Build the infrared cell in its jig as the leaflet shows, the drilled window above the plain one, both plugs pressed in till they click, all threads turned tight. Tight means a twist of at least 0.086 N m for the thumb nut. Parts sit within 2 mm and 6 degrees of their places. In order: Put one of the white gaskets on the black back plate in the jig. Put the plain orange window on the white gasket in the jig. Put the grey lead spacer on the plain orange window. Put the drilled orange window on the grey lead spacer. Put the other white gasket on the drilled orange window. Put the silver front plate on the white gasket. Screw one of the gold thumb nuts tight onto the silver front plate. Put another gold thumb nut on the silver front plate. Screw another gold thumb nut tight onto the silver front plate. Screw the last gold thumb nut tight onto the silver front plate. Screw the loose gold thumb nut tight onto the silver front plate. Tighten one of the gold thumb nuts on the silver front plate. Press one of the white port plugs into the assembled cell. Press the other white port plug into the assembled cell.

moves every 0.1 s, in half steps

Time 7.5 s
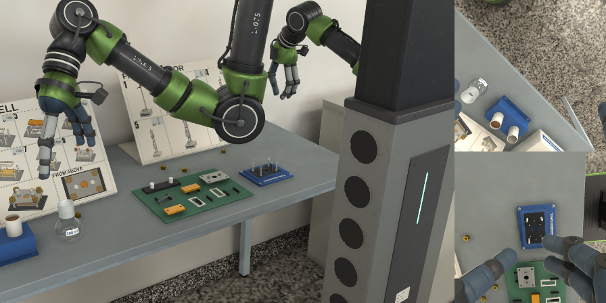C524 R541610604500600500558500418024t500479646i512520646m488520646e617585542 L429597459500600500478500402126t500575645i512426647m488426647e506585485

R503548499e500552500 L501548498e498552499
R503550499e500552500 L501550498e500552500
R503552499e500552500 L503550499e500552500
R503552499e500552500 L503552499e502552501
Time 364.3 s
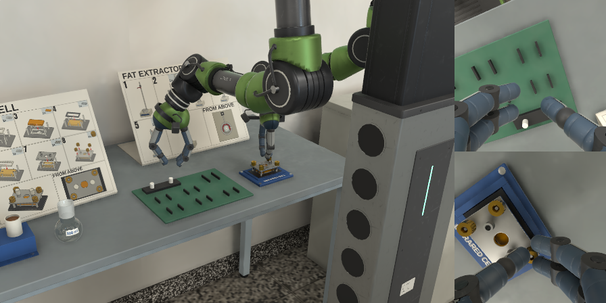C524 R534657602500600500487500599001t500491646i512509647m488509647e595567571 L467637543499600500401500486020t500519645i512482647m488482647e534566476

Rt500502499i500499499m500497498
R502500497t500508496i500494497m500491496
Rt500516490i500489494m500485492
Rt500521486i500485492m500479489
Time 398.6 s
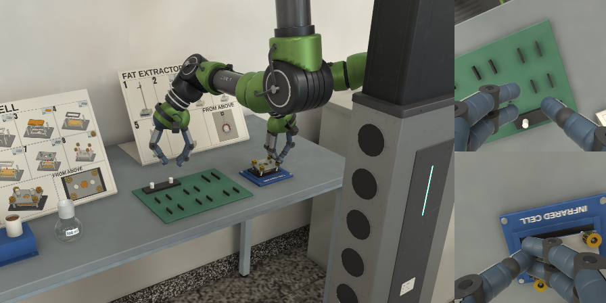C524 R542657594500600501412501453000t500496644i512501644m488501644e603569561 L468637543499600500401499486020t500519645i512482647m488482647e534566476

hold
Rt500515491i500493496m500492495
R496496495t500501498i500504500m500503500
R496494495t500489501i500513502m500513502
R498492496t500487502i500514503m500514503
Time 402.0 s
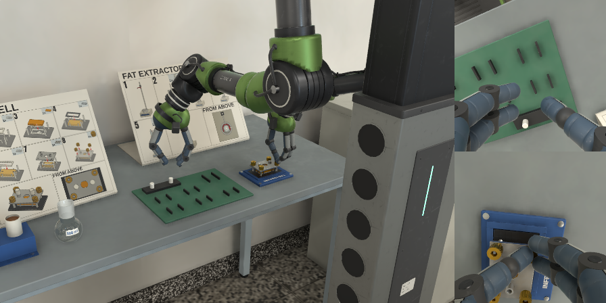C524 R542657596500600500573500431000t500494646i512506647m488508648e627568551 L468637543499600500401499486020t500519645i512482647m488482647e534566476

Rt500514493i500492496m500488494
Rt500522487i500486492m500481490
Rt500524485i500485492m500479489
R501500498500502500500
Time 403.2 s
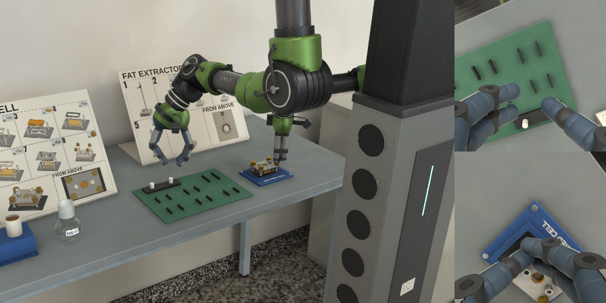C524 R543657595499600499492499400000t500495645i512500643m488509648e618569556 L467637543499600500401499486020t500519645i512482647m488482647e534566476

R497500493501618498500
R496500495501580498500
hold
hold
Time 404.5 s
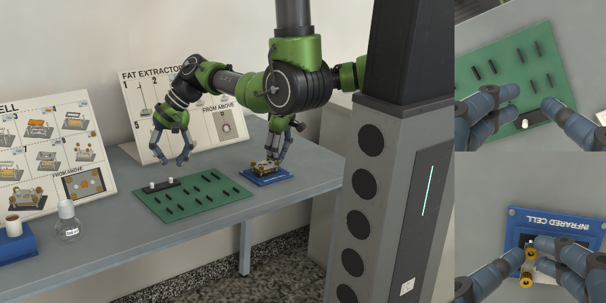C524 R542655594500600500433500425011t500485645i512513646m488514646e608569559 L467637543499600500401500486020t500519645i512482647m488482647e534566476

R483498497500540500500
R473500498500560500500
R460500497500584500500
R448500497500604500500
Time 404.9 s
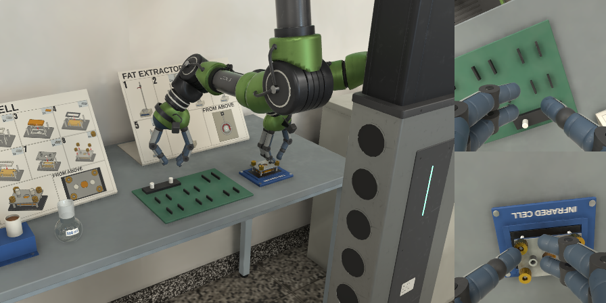C524 R538655593499600500413500450016t500483646i512516646m488516647e600569561 L467637543499600500401499486020t500519645i512482647m488482647e534566476

R444500497498620499500
R442498496498626499500
R448498497498616499500
R455498497498600499500
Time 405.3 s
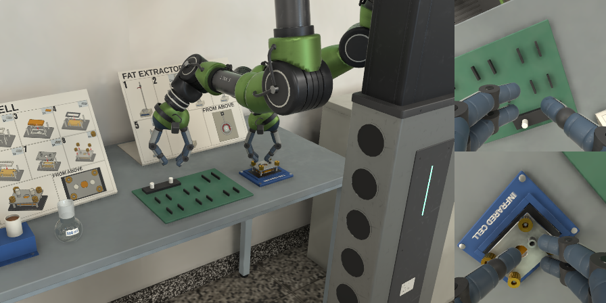C524 R528655593500600500402500519016t500483646i512516646m488516647e585565568 L467637543500600500401500486020t500519645i512482647m488482647e534566476

R466498498498578499500
R476498497500556500500
R487498499500534500500
hold
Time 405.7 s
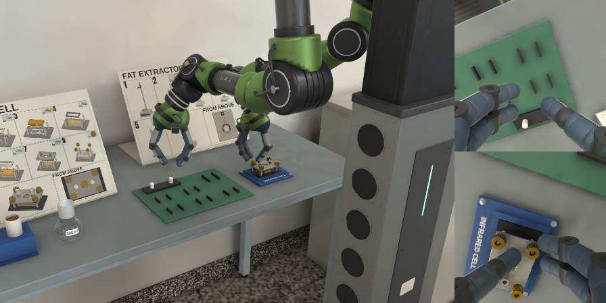C524 R523655592500600500415500553016t500483646i512516646m488516647e580563571 L467637543500600500401500486020t500519645i512482647m488482647e534566476

hold
hold
R503508499499500502500
R504514498
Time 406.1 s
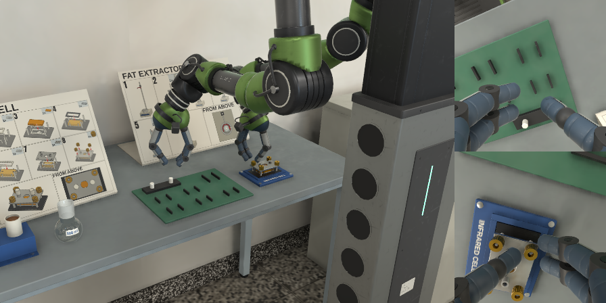C524 R522655592500600500417500556016t500483646i512516646m488516647e579563572 L467637543500600500401500486020t500519645i512482647m488482647e534566476

hold
Rt500505500i500496500m500496500
Ri500495500m500495500
Rt500505500m500495500
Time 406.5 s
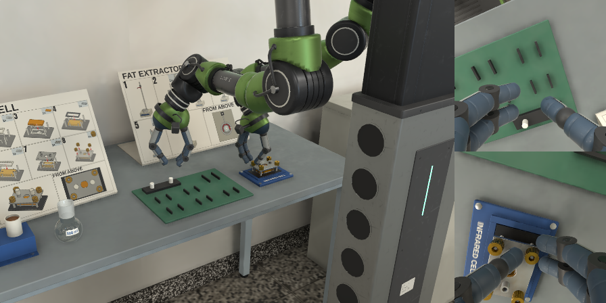C524 R522657592500600500417500556013t500485646i512514647m488515647e579562572 L467637543500600500401500486020t500519645i512482647m488482647e534566476

Rt500505500i500495500m500495500
Rt500505500i500495500m500495500
Rt500505500i500495500m500499500
R503500499t500505500i500495500
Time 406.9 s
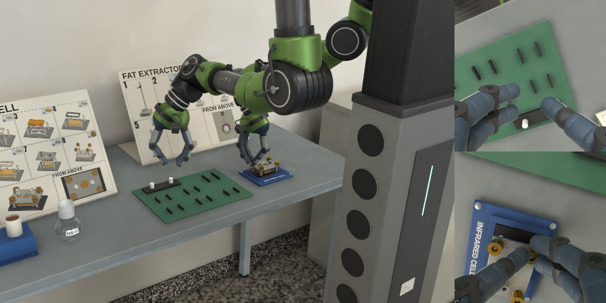C524 R522657592500600500417500556001t500492646i512508647m488511647e579562572 L467637543500600500401500486020t500519645i512482647m488482647e534566476

Rt500505497i500497498m500495497
Rm500494498
Rt500505497i500497498m500492498
Rt500505498i500497499
Rt500506498i500496499m500492498
Rt500507497i500496499
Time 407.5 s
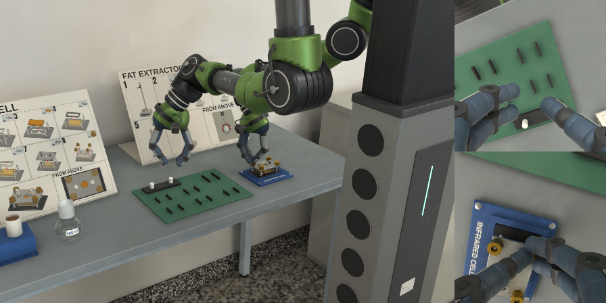C524 R522657592500600500417500556000t500494645i512504645m488509647e579562572 L467637543500600500401500486020t500519645i512482647m488482647e534566476

R503502499500520500500t500508497m500492497
R500500500500558500500t500509496i500496498m500491496
R498500503500592500500
R500500504499612502500t500510495i500495498m500490496
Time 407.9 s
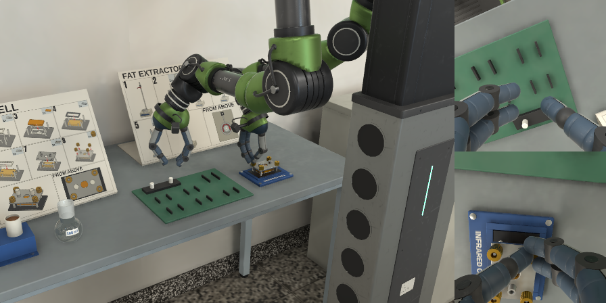C524 R522657593500600500435499576000t500494645i512503645m488509646e581563572 L467637543500600500401500486020t500519645i512482647m488482647e534566476

R500500504497618501500t500511495i500495498m500489496
R503500507497618501500t500512494i500494497
R505500508498618499500t500512494i500493497m500488495
R506500506500620500500
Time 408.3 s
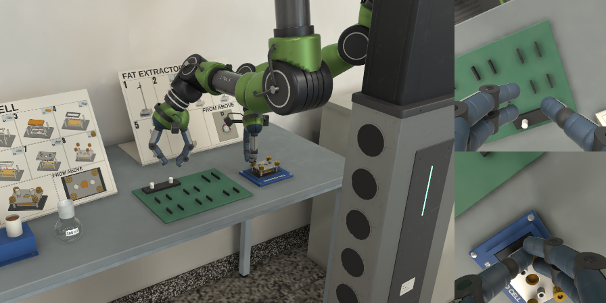C524 R521657594500600500497500600000t500495645i512502645m488509647e589566571 L467637543500600500401500486020t500519645i512482647m488482647e534566476

R506500506500620500500t500514493i500493497m500486494
R506500506499620502500
R504500505499598502500t500516492i500492496m500484493
R504498500499562502500t500516491
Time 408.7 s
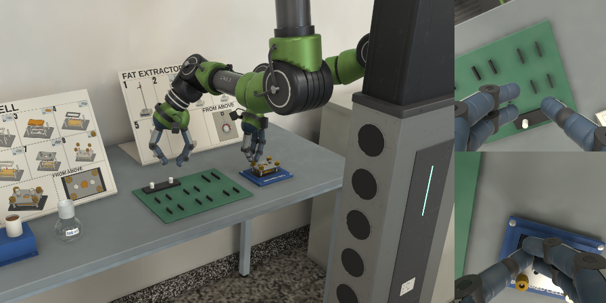C524 R522657595500600500555500583000t500495645i512502645m488509647e600568566 L467637543500600500401500486020t500519645i512482647m488482647e534566476

Rt500517490i500491495m500483492
Rt500518490
Ri500490495m500482492
Rt500519489m500481491
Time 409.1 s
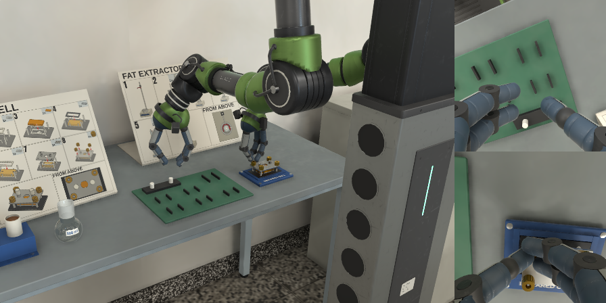C524 R522657595500600500570500572000t500495644i512501644m488509647e602569564 L467637543500600500401500486020t500519645i512482647m488482647e534566476

Ri500490495
R503498499t500512493i500496497m500487494
R503496499t500499498i500507500m500498497
R502494501t500489501i500514502m500506499
R500492500t500488502i500514503m500508500
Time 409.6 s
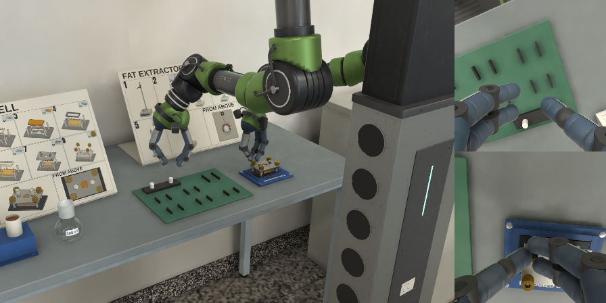C524 R522656595500600500570500572003t500490644i512509645m488511646e602569564 L467637543499600500401500486020t500519645i512482647m488482647e534566476

R500492500t500489502
R501492498t500495501m500504501
Rt500499500m500501500
hold
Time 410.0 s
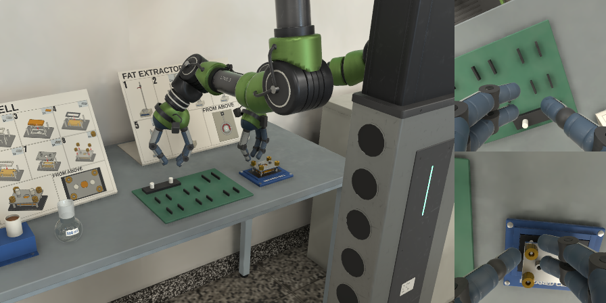C524 R522655595500600500570500572016t500483646i512516647m488516647e602569564 L467637543500600500401500486020t500519645i512482647m488482647e534566476

hold
R514498508
R527498516
R547498530
R559500538
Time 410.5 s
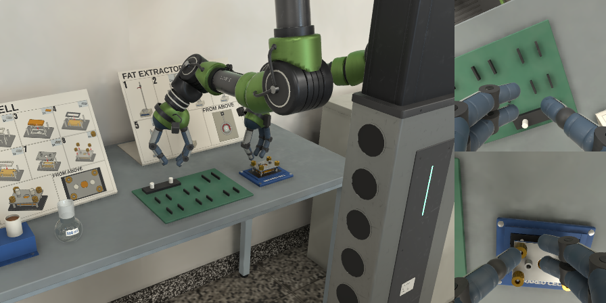C524 R526655597499600500570500572016t500483646i512516647m488516646e604569563 L467637543500600500401500486020t500519645i512482647m488482647e534566476

R559500538
R547500530
R528498519
hold
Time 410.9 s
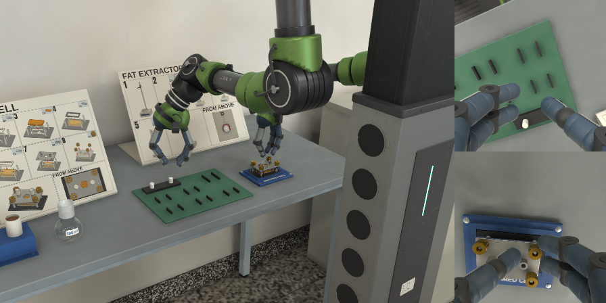C524 R534655603499600500570501572016t500483646i512516647m488516646e607569562 L468637543499600500401499486020t500519645i512482647m488482647e534566476

hold
hold
R500502496501476498500
R499506495501458498500
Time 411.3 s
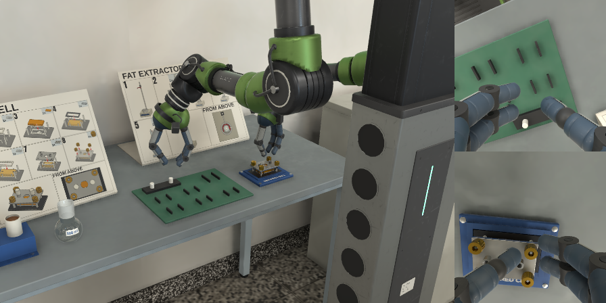C524 R534655604500600500569500572016t500483646i512516647m488516646e607569562 L467637543500600500401500486020t500519645i512482647m488482647e534566476

R500510496501460498500
R501510498500476500500
R501508498
Rt500505500i500495500m500496500
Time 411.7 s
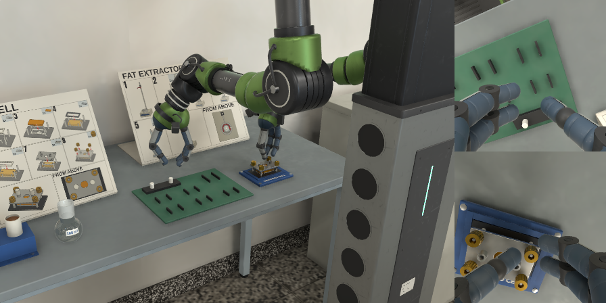C524 R534657603500600500553500585016t500483646i512516647m488516646e604569565 L467637543500600500401500486020t500519645i512482647m488482647e534566476

Ri500494500
Rt500505500m500495500
Rt500505500i500494500m500495500
Rt500505500i500494500m500495500
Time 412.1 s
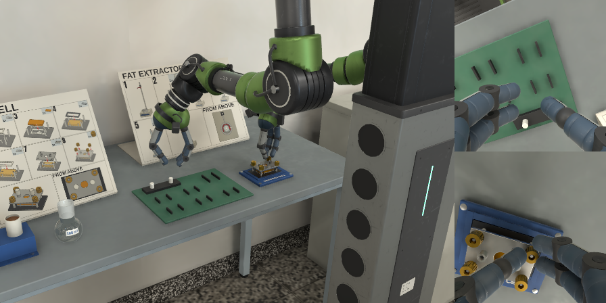C524 R534657603500600500553500585005t500489646i512510647m488511647e603569565 L468637543499600500401499486020t500519645i512482647m488482647e534566476

Rt500505500i500494500m500495500
Rt500505500m500495500
Rt500501499i500498499m500498499
Rt500510495i500492496m500491496
